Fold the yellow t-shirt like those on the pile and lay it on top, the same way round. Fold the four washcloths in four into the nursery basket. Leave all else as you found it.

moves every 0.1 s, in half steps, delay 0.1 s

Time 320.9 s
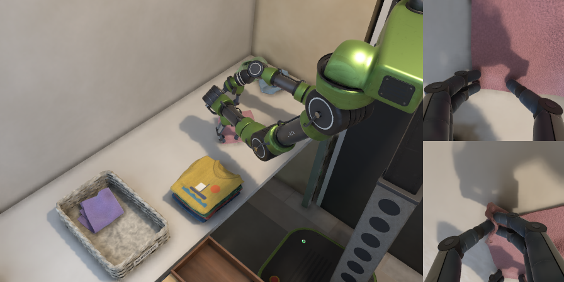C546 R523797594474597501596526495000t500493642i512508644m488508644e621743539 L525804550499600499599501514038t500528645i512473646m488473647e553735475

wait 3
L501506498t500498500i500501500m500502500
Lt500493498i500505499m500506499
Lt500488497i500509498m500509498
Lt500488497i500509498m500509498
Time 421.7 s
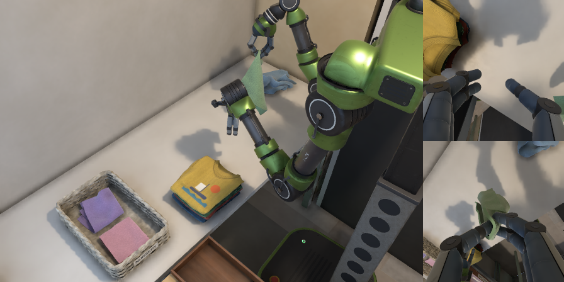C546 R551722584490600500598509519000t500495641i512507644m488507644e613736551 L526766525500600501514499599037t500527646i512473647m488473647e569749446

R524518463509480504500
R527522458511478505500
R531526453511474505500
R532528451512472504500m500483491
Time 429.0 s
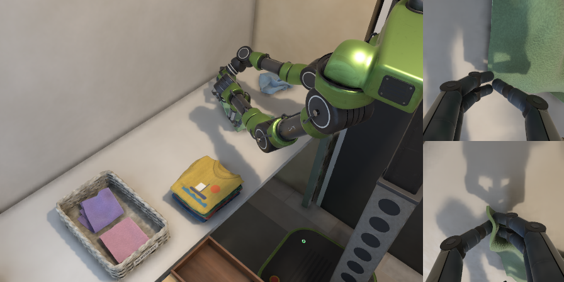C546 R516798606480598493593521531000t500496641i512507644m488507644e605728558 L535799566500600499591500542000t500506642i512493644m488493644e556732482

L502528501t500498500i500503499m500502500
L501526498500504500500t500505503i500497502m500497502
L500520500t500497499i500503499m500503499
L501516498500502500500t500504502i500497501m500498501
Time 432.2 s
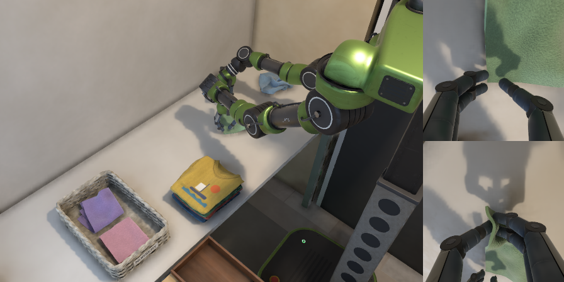C546 R516798606480598493593521531000t500496641i512507644m488507644e605728558 L522800562498600500600502506017t500517646i512484647m488484647e547723488

L516490499499500504500t500505500i500495500m500495500
L516490499
L516492499t500505500i500495500m500495500
L513494499t500503500
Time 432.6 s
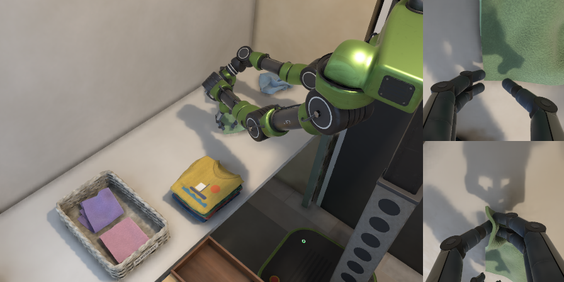C546 R516798606480598493593521531000t500496641i512507644m488507644e605728558 L524799562496600500600504506027t500523646i512479647m488479647e549725487

L510496500t500505500i500494500m500495500
L508496499i500496500m500496500
hold
hold
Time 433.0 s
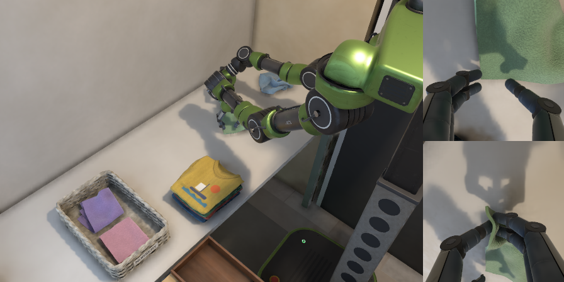C546 R516798606480598493593521531000t500496641i512507644m488507644e605728558 L525798562496600500600504506037t500528646i512473647m488474647e550726486

hold
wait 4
L500502497
hold
hold
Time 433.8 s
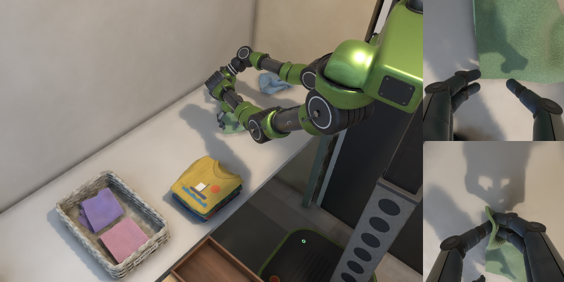C546 R516798606480598493593521531000t500496641i512507644m488507644e605728558 L526798562496600500600504506039t500529646i512472647m488472647e551727486

hold
L502500501500498500500
L503504502501494498500
L505506506501488496500
L504510508501484496500
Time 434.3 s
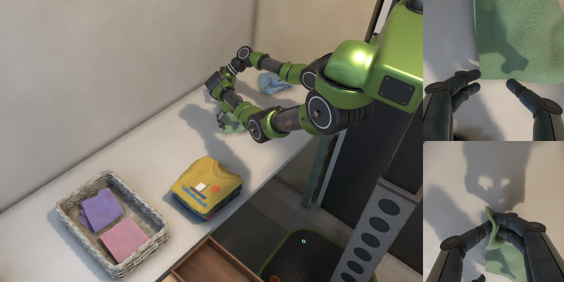C546 R516798606480598493593521531000t500496641i512507644m488507644e605728558 L526798562496600500600504508039t500529646i512472647m488472647e551726486

L504512508501484496500
L504514508501488496500
L504516505
L503516502501496498500
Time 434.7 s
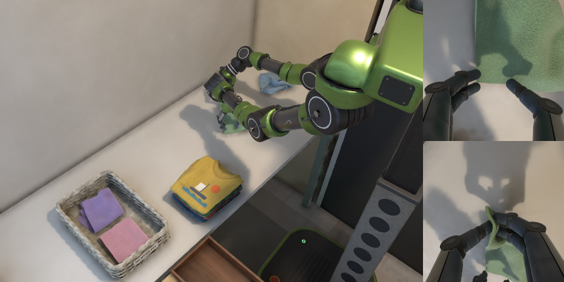C546 R516798606480598493593521531000t500496641i512507644m488507644e605728558 L526800564499600499599501516039t500529646i512472647m488472647e550725487

L501518498
L501518498
L501518498
L501516498
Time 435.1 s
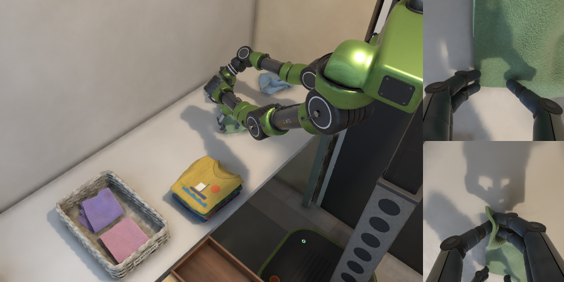C546 R516798606480598493593521531000t500496641i512507644m488507644e605728558 L526803564500600500599500517039t500529646i512472647m488472647e549724488

L501514498
L501510498
hold
hold
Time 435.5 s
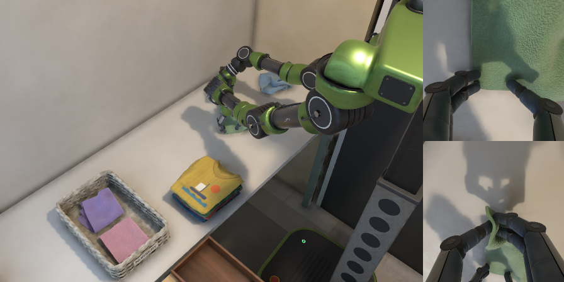C546 R516798606480598493593521531000t500496641i512507644m488507644e605728558 L527804564500600500599500517039t500529646i512472647m488472647e549724489

hold
Lt500499500i500501500m500501500
Lt500495499i500503499m500503499
Lt500492498i500506499m500506499
Lt500491498i500507499m500507499
hold
Lt500494499i500506499m500505499
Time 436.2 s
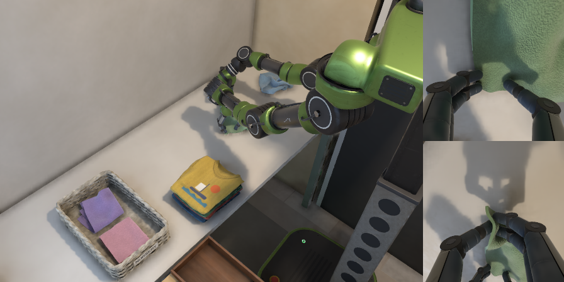C546 R516798606480598493593521531000t500496641i512507644m488507644e605728558 L526805564500600500599500517029t500523644i512477646m488476646e549723489

Lt500497500i500503500m500503500
hold
Lt500501501
Lt500500501i500501500m500501500
hold
Lt500497499i500504499m500504499
Lt500493498i500506499m500506499
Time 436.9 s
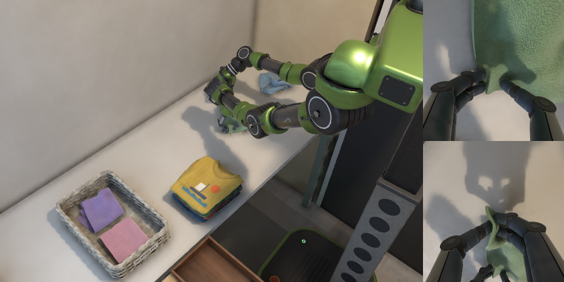C546 R516798606480598493593521531000t500496641i512507644m488507644e605728558 L526805564499600500599501517020t500518644i512481645m488481645e549723489

Lt500488496i500510498m500510498
Lt500488495i500510497m500510497
Lt500488495i500511497m500511497
Lt500494498i500506498m500506498
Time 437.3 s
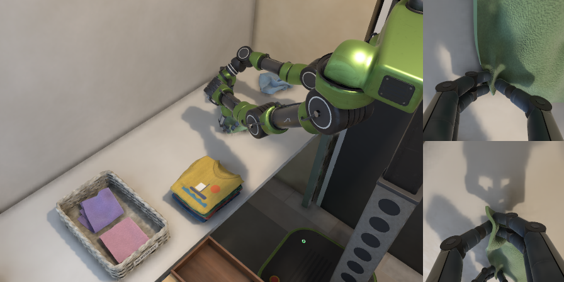C546 R516798606480598493593521531000t500496641i512507644m488507644e605728558 L526805564500600500599501517002t500508641i512489644m488489644e549723489

Lt500495499i500505499m500505499
Lt500496499i500504499m500504499
Lt500491497i500508498m500508498
hold
Lt500486493i500513495m500512495
Lt500486493
Lt500483490i500515493m500515493
Li500515493
Lt500479487i500518491m500518491
Li500519491m500518491
Lt500478487
Lm500518491
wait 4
R501494498501502498500 L502496497
R503486500 L504490498500500503500
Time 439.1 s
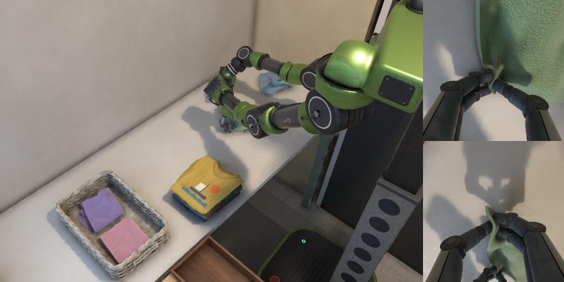C546 R516798606480598493593521531000t500496641i512507644m488507644e605728558 L527805564500600500599501517000t500506641i512492644m488492644e549724489

R506474502501504498500 L507480497499498504500
R510460502501504496500 L508470499498498506500
R514448505501506496500 L511460498497498508500
R515440506502506494500 L516452499498498510500
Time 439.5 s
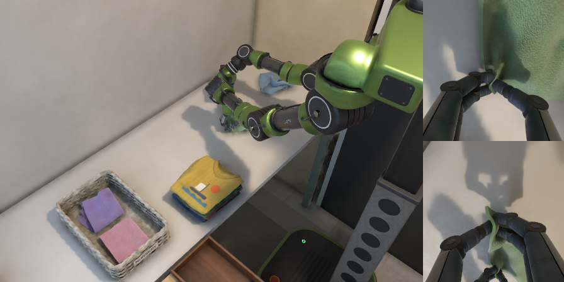C546 R517795606481598494593520530000t500496641i512507644m488507644e606729557 L527803564498600500598502518000t500506641i512492644m488492644e550726487

R518432505502506494500 L518446498499498512500
R518428505502506494500 L520442497498496513500
R518426505502506494500 L518440495498496513500
R519428504502506494500 L519440494499496512500
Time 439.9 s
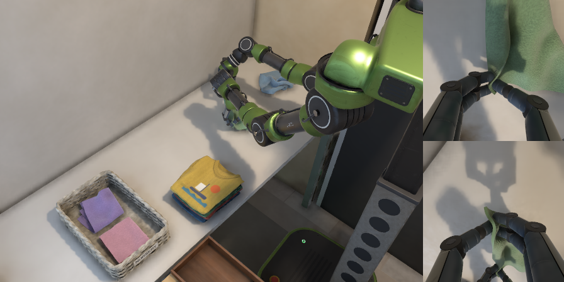C546 R519785607484599495595517527000t500496641i512507644m488507644e608731556 L529795564492600499598508519000t500506641i512492644m488492644e554729484

R519428501502506494500 L520436492499496512500
R520428499502506494500 L522434489501494513500
R523424494502506494500 L525426486504492515500
R526418491 L528420481507490515500
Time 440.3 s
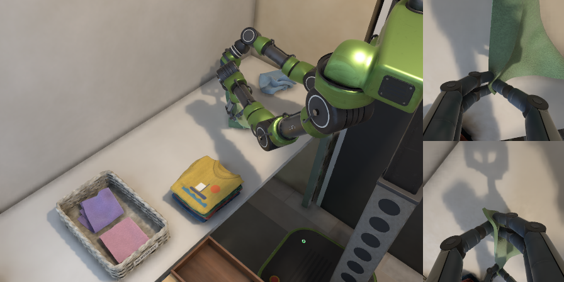C546 R522774608487599496596514525000t500496641i512507644m488507644e609731555 L532785563486599498597514521000t500506641i512492644m488492644e558732482

R529414486501504496500 L532416476510488517500
R533412484501504496500 L536412474512486518500
R535414481501506496500 L540412472512486518500
R538418480499506494500 L542414468512486518500m500519491
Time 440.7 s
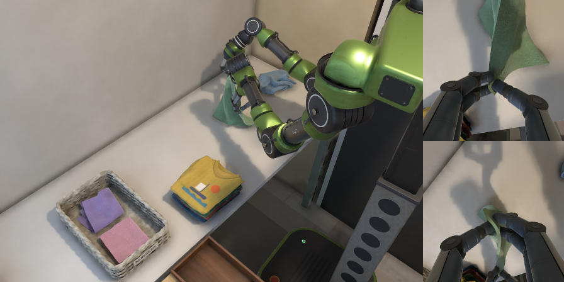C546 R526762606489599498597511522000t500496641i512507644m488507644e610732554 L536773561477597502594521527000t500506641i512492644m488492644e562736477

R541426480 L543422469513486516500
R542434478499504494500 L545432468511488515500
R544446479501504496500 L545446468509490511500
R545458478502504494500 L543458469508492510500
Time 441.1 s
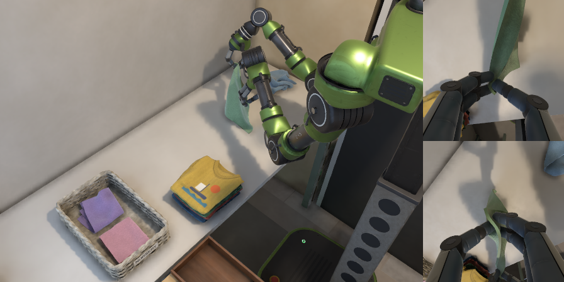C546 R532750604491600498598509520000t500496641i512507644m488507644e611733554 L542760557468595506589528535000t500506641i512492644m488492644e567740473

R549472478 L548474470
R552480478500504493500 L552484471502498504500
R561486477 L560492471502500501500
R566490476500504493500 L565494470
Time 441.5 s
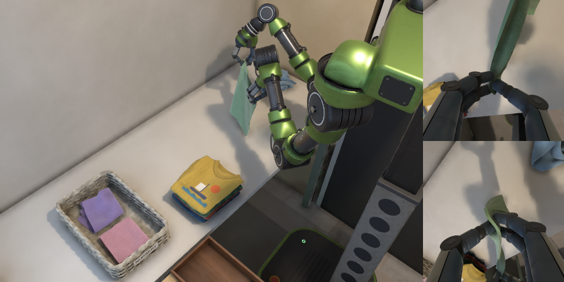C546 R539745600493600499598507518000t500496641i512507644m488507644e613735552 L549755553464593508587530539000t500506641i512492644m488492644e571742469

R572492475500502493500 L568496469502502501500
R572494475500502493500 L570498471
R569494475500502493500 L566498473
R562496478500502493500 L561500477
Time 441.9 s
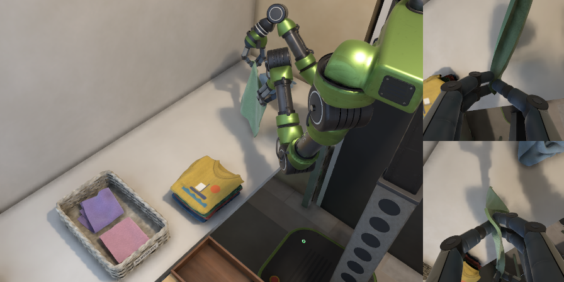C546 R549743597497600499599503516000t500496641i512507644m488507644e618738549 L558754549463593510587531539000t500506641i512493644m488492644e575744465

R549496483 L550500481501500498500
R535498488501502496500 L536500486
R523498492 L522500489
L512502494500500500500
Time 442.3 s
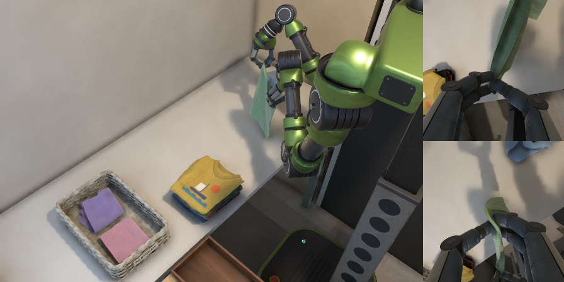C546 R558743594499600500599501515000t500496641i512507644m488507644e621741547 L567753546463592510587530539000t500506641i512493644m488492644e578745463

hold
hold
hold
hold
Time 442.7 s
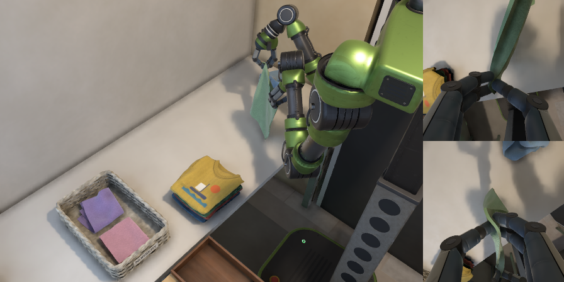C546 R559743593500600500599500515000t500496641i512507644m488507644e622741547 L568753546463592510587530539000t500506641i512493644m488492644e578745462

hold
hold
hold
hold
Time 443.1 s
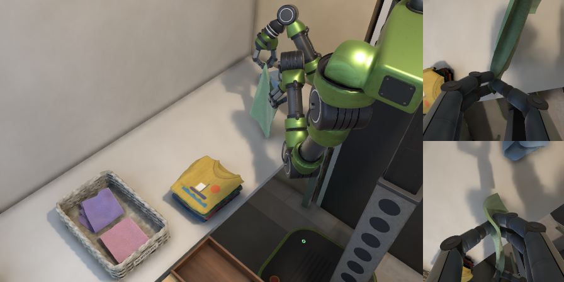C546 R559743593500600500599500515000t500496641i512507644m488507644e622741547 L568753546463592510587530539000t500506641i512493644m488492644e578745462

hold
R496506499 L498506496498502499500
R488516499 L493514495497502498500
R478530497500500497500 L486528492493504495500
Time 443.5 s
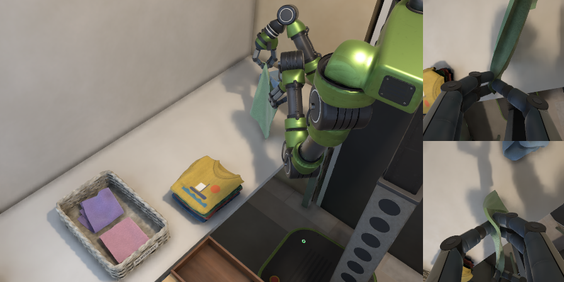C546 R559743593500600500599500515000t500496641i512507644m488507644e622741547 L568754546463593510587530539000t500506641i512493644m488492644e578745462

R467544494501500496500 L479542492492506494500
R458556490 L472552490487508494500
R451566490502498494500 L468560490486508492500
R449568489 L464562489486510492500
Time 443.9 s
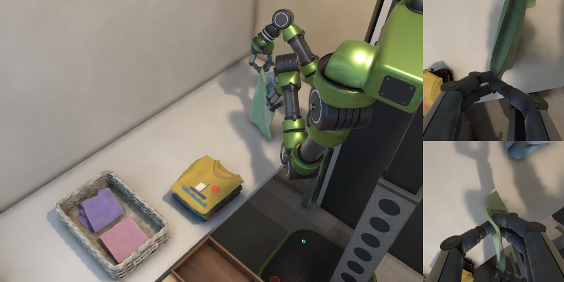C546 R555748592502600500599498514000t500496641i512507644m488507644e621741545 L565758545466594508589529535000t500506641i512493644m488492644e577746461

R449568489502500494500 L464562489487508491500
R449566489 L462558488489508492500
R449562489501500496500 L462554488491508491500
R448560490 L458550487491508491500
